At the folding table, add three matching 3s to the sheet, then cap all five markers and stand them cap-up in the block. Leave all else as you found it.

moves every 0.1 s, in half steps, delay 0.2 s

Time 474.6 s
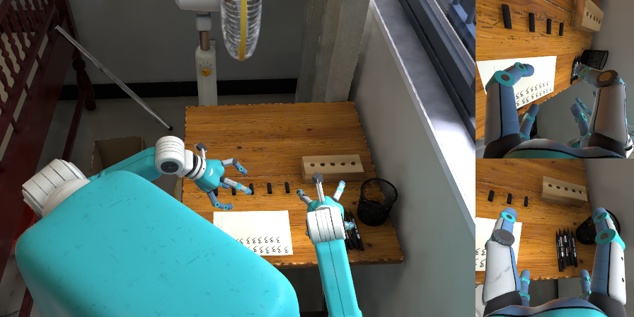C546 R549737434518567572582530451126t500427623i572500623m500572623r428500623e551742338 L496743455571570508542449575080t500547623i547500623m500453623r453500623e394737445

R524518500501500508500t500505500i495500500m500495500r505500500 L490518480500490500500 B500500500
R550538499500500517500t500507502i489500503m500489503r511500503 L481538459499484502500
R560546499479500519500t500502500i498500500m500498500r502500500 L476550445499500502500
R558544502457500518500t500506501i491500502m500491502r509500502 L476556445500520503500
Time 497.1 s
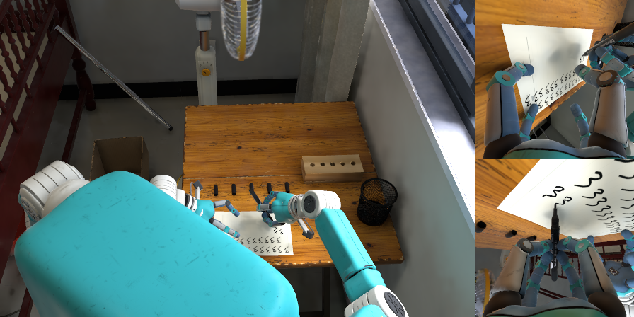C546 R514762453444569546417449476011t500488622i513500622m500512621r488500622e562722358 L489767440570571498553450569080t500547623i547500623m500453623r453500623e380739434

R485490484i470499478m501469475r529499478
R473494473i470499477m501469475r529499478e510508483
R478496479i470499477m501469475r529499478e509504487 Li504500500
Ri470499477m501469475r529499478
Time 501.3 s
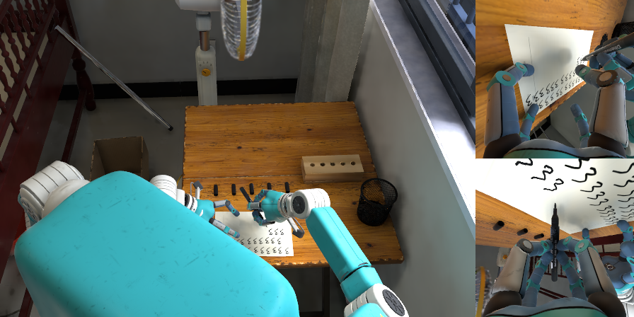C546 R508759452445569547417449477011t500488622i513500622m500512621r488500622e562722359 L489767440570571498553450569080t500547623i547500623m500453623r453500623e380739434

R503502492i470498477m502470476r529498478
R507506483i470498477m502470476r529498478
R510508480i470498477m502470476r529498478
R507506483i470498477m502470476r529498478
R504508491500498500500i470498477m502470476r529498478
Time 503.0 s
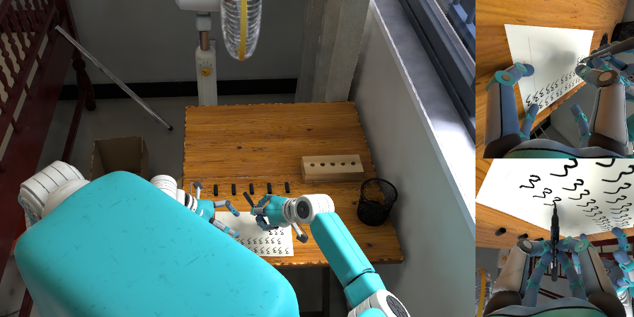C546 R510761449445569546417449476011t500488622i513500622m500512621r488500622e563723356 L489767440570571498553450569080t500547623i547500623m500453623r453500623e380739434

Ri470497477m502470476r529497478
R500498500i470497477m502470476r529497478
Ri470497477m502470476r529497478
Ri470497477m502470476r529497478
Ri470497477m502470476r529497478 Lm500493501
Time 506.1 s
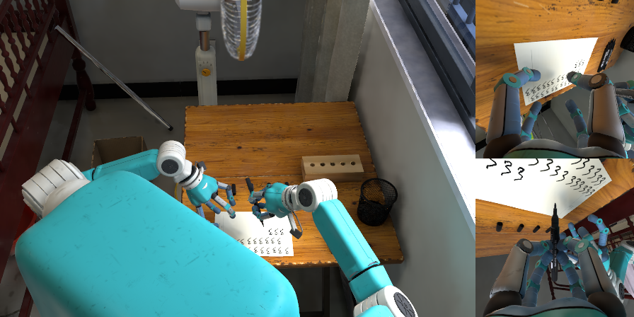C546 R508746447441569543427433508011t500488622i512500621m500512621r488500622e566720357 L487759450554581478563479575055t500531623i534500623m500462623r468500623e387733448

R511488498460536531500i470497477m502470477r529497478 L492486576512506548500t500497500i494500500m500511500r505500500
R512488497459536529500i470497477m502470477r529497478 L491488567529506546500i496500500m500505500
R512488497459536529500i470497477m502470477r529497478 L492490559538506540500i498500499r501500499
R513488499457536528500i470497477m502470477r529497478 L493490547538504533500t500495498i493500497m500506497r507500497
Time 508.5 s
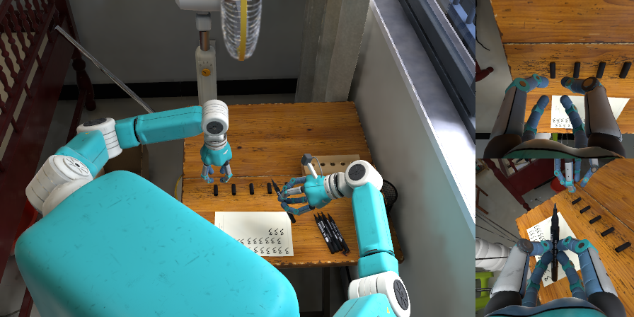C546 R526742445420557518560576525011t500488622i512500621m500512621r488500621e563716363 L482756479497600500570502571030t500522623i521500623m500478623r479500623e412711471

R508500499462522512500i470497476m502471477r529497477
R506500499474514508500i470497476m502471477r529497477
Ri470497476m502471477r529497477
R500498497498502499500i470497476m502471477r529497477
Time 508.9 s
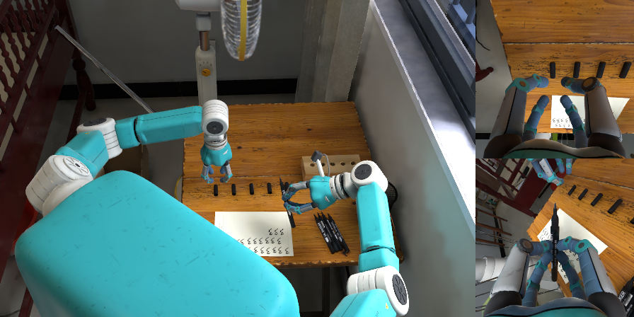C546 R528743445417555514553584488011t500488622i512500621m500512621r488500621e562714365 L482756479497600500570502571030t500522623i521500623m500478623r479500623e412711471

Ri470497476m502471477r529497477
R498498499500500500500i470497476m502471477r529497477
Ri470497476m502471477r529497477
Ri470497476m502471477r529497477
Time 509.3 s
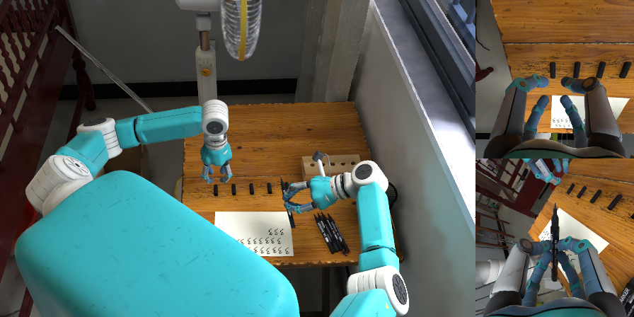C546 R528743445418555515553584485011t500488622i512500621m500512621r488500621e562714365 L482756479497600500570502571030t500522623i521500623m500478623r479500623e412711471

Ri470497476m502471477r529497477
Ri470497476m502471477r529497477
Ri470497476m502471477r529497477 L500498497
Ri470497476m502471477r529497477
Ri470497476m502471477r529497477
Rt500522485i470497476m502471477r529496477
Ri470497476m502471477r529496477
Ri470497477m502471478r529496478 L498500499
Rt501521486i470497477m502471478r529496478 L496520502
Ri470497477m502471478r529496478 L493542503
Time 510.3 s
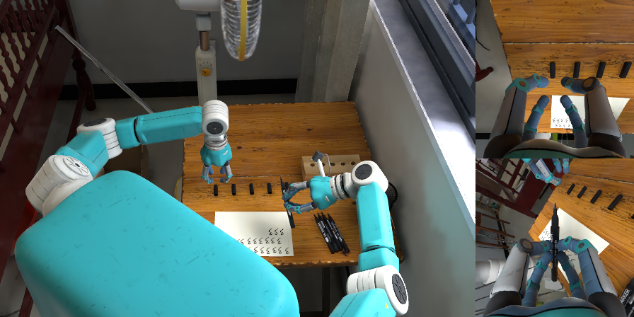C546 R528743445417554514553584485011t500488622i512500621m500512621r488500621e562714366 L482756478497600500570502571030t500522623i521500623m500478623r479500623e412711471

Rt501522485i470497476m502471477r529496477 L493550503
Ri470497476m502471477r529496477 L495548504
Ri470497476m502471477r529496477 L496540502
Rt501521486i470496476m502471478r529496478 L497530500
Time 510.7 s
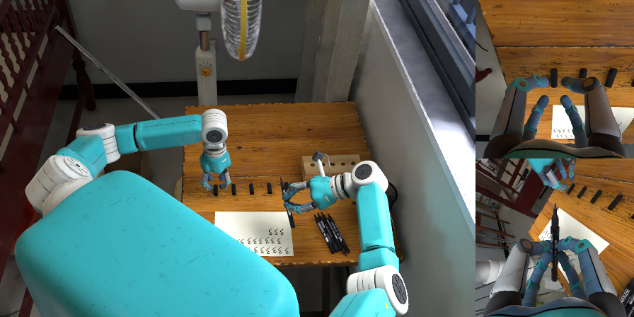C546 R528743445417554514553584485011t500488622i512500621m500512621r488500621e562714366 L481765479497600500570502571030t500522623i521500623m500478623r479500623e411713470

Ri470496476m502471478r529496478 L500524500
Ri470496476m502471477r529496477 L500520500
Rt501522485i470496476m502471478r529496478 L498510499
Ri470496476m502471478r529496478
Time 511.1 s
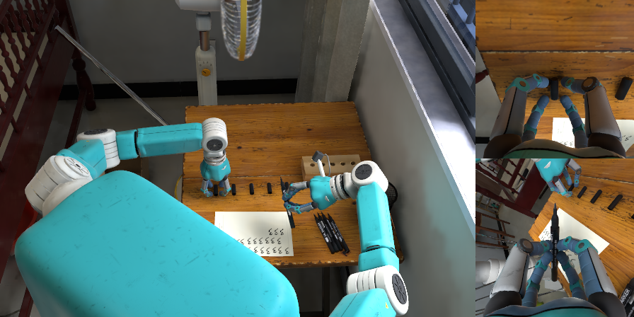C546 R528743445417554514553584485011t500488622i512500621m500512621r488500621e562714366 L481772480497600500570502571030t500522623i521500623m500478623r479500623e411716468

Ri470496477m502471478r529496478
Ri470496476m502471478r529496478 L498502499t500496500i496500500m500504500r503500500
Ri469496476m502471478r529496478 Lt500495500i495500500r504500500
Ri470496476m502471478r529496478 Lt500495500i495500500m500505500
Rt501521486i470496476m502471478r529496478 Lt500495500i495500500m500505500r504500500
Ri470496476m502471478r529496478 Lt500495500i495500500m500505500r504500500
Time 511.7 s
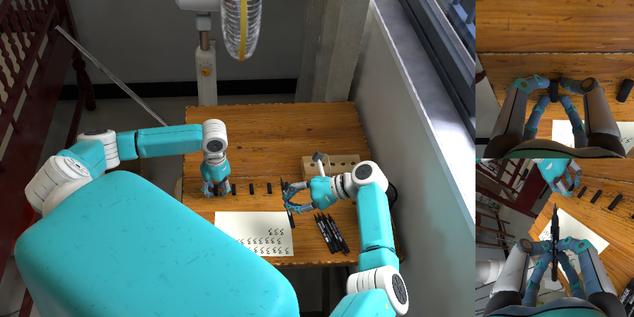C546 R528743445417554514553584485011t500488622i512500621m500512621r488500622e562714366 L481773480498600501570501571025t500519623i519500623m500480623r481500623e411716468

Ri470496476m502471478r529496477 Lt500499500i499500500m500505500r504500500
Rt501522485i470496476m502471478r529496478 Lt500495497i493500496m500507497r506500497
Ri470496476m502471478r529496478 Lt500485492i479500488m500519489r519500489
Ri470496476m502471478r529496477 Lt500477485i469500478m500530478r530500479
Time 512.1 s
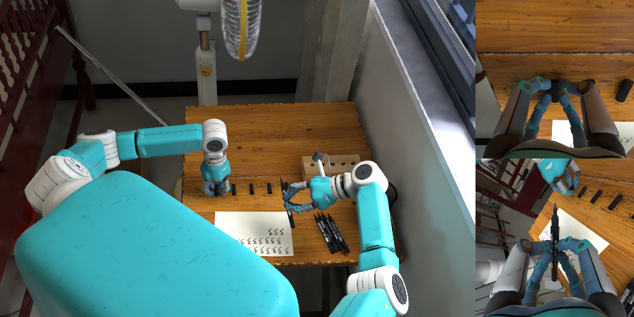C546 R528743445417554514553584485011t500488622i512500621m500512621r488500621e562714366 L481773480498600501570501571018t500516624i516500624m500484624r484500623e411716468

Ri469496476m502471478r529496478 Lt500476484i468500475m500531475r531500476
Rt501521486i469496476m502471478r529496478 Li469500476m500530477r530500477
Ri469496476m502471478r529496478 Lt500478485
Ri470496476m502471478r529496477
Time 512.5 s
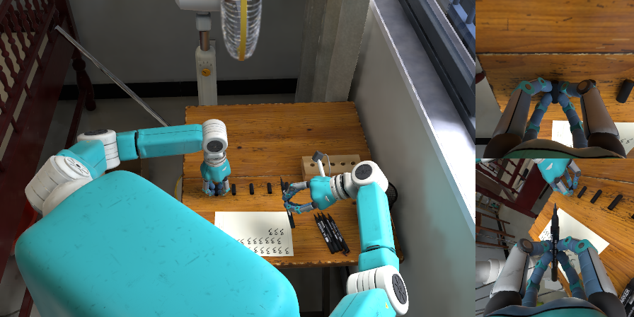C546 R528743445417554514553584485011t500488622i512500621m500512621r488500621e562714366 L481773480498600501570501571013t500513622i513500622m500487621r487500622e411717468

Rt501522485i470496476m502471478r529496477
Ri470496476m502471478r529496477
Ri469496476m502471478r529496477
Ri469496476m502471478r529496478
Rt501521486i469496476m502471478r529496478 L498496496
R497498500i469496476m502471478r529496478 L498474496
R494498501i469496476m502471478r529496477 L500450497500500497500
R493498503t501522485i469496476m502471478r529496477 L515440493506504485500
R492500501i469496476m502471478r529496478e503496502 L529440487511508471500
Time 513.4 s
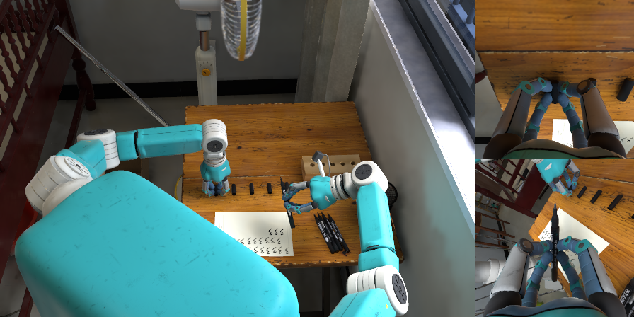C546 R528743445417554514553584485011t500488622i512500621m500512621r488500622e562714366 L481771479497600500570502571012t500513622i513500622m500487621r487500621e411716468

R490502503i469496476m502471478r529496477 L543444482517510460500
R492500504t501521486i469496476m502471478r529496478 L551444478521512451500
R489500505i469496476m502471478r529496478 L555444476524514446500
R489500505i469496476m502471478r529496477 L555446478524514446500e472526480
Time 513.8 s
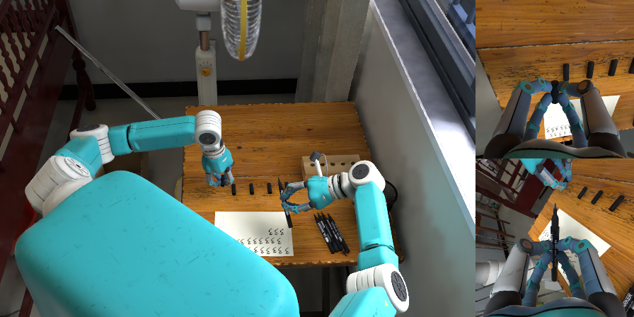C546 R526744446417555514553584485011t500488622i512500621m500512621r488500621e562713366 L488759477517598508572482567012t500513622i513500622m500487621r487500621e407714469

R491498506t501522485i469496476m502471478r529496477 L555446478522514446500e479532475
R493498507i469496476m502471478r529496477 L556446477523514445500
R495496506i469496476m502471479r529496478 L556448477523514445500
R496496505t501521486i469496476m502472479r529496478 L555450478523514448500
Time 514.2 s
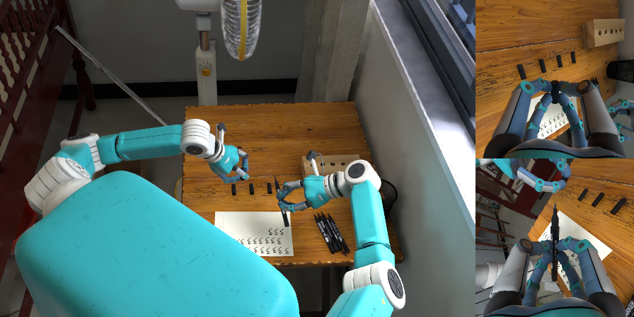C546 R524744447417554514553584485011t500488622i512500621m500512621r488500621e561713368 L501747473556581520563444553012t500513622i513500622m500487621r487500621e401719465

R499494504i469496476m502471479r529496478 L551452480521514451500
Ri469496476m502471478r529496477 L542460483518510459500
Rt501522485i469496476m502471478r529496478 L524476490510506475500
R500496500i469496476m502471478r529496478
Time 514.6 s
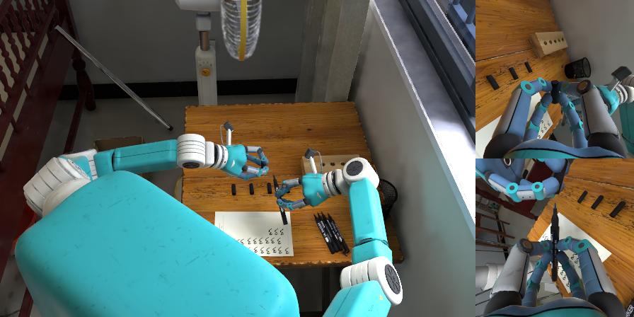C546 R524744449417554514553584485011t500488622i512500621m500512621r488500622e560712369 L515736468584549523540415535012t500513622i513500622m500487621r487500621e399726459

Ri469496476m502471478r529496477
Rt501521486i469496476m502471479r529496478
R497496500i469496476m502471479r529496478
R490486507i469496476m502471479r529496478
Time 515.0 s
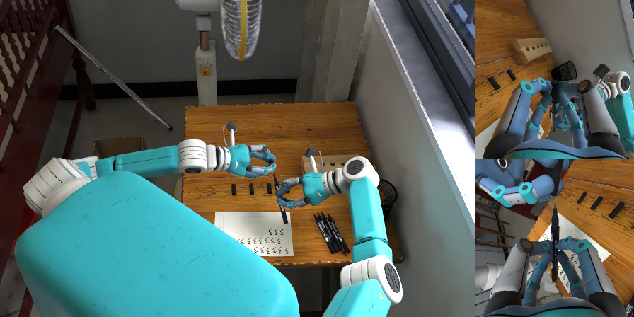C546 R524744449417554514553584485011t500488622i512500621m500512621r488500621e559711369 L518733467590539522531410530012t500513622i513500622m500487621r487500621e400728457

R484476515t501522485i469496476m502471478r529496478
R487478518i469496476m502471478r529496478
R494484515i469496476m502471478r529496477
R500490510i470496476m502471478r529496477
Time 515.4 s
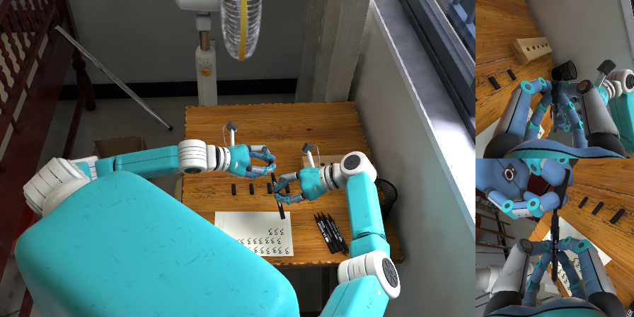C546 R522741452417554514553584485011t500488622i512500621m500512622r488500622e558710371 L518733467589539522531410530012t500513622i513500622m500487621r487500621e400728457

R501494506497504500500i470496477m502471478r529496478
R499496502495508504500i469496476m502471478r529496478
R498498499493514507500i469496476m502471478r529496478
R491494499489522512500t501521486i469496476m502471478r529496478
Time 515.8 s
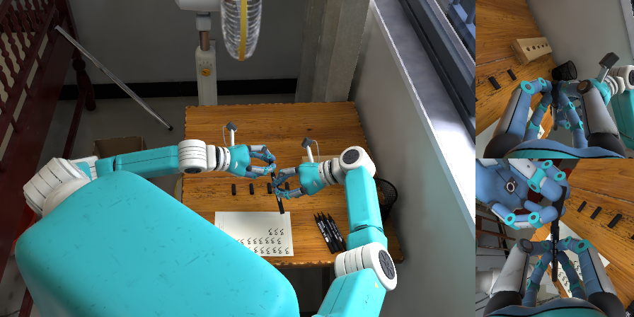C546 R522739454417554515552584483011t500488622i512500621m500512622r488500621e557707374 L518733467589539522531410530012t500513622i513500622m500487621r487500621e400728457

R486490499488524513500i470496476m502471478r529496478
R490486507491516509500i470496476m502471478r529496478
R494484515i470496476m502471478r529496478
R498484520i470496476m502471478r529496477
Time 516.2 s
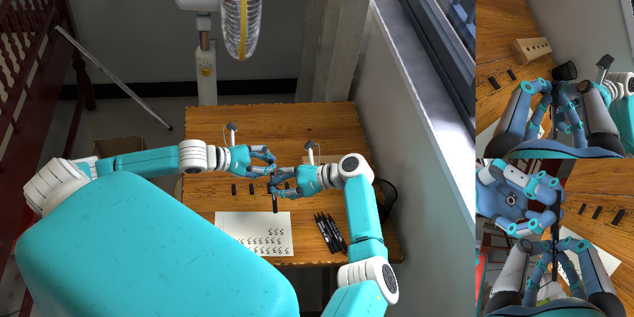C546 R520738454416549523542586469011t500488622i512500621m500512622r488500622e558712370 L518733467589539522531410530012t500513622i513500622m500487621r487500621e400728457

R498482523i470496477m502471478r529496477 Li469501477m500529479r530501478
R497484518i470496476m502471478r529496478 Li469501477r529501478
R497486510i471496477m502471478r529496478 Li469501477r529501478
R498494496i471496477m502471478r529496478 Li469501477r529501478
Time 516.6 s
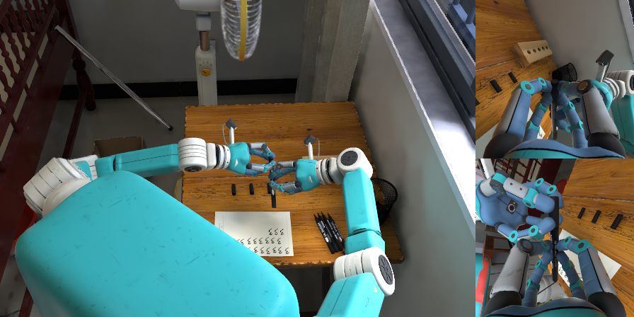C546 R519737457416549523541585468011t500488622i512500621m500513622r488500621e556709373 L518733469589538524531410530012t500513622i513500622m500487621r487500621e400728457

R498500486i471496477m502471478r529496478 Li469501477r529501478
R500504483502502501500i470496477m502471478r529496478 Li469501476r529501477
R499504484i470496477m502471478r529496478 Li469501476m501529478r529501477
R498502489i470496477m502471478r528496478 Li469501477r529501478
